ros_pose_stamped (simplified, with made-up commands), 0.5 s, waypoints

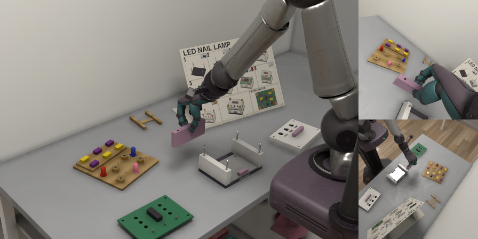R 505 72 169, 0 0 -100, 100 -2 0, 11, tips 15 33 124, 23 59 125, 7 59 125, -10 42 56, -22 41 51. Base. Camera -357 961 891, 62 -61 -49, -69 -73 3
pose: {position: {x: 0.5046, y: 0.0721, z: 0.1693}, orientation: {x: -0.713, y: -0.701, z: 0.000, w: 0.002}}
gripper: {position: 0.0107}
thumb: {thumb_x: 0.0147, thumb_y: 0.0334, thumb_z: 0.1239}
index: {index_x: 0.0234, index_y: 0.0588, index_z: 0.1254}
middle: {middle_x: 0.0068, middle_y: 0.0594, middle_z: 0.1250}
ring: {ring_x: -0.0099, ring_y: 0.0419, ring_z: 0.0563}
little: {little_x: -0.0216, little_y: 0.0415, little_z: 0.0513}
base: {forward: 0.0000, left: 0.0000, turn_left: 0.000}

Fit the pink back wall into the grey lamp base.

pose: {position: {x: 0.4906, y: 0.0078, z: 0.2052}, orientation: {x: -0.715, y: -0.699, z: 0.000, w: 0.000}}
gripper: {position: 0.0000}
thumb: {thumb_x: 0.0169, thumb_y: 0.0520, thumb_z: 0.1173}
index: {index_x: 0.0216, index_y: 0.0484, index_z: 0.1216}
middle: {middle_x: 0.0060, middle_y: 0.0505, middle_z: 0.1211}
ring: {ring_x: -0.0100, ring_y: 0.0421, ring_z: 0.0560}
little: {little_x: -0.0210, little_y: 0.0407, little_z: 0.0520}
base: {forward: -0.0001, left: -0.0001, turn_left: 0.000}
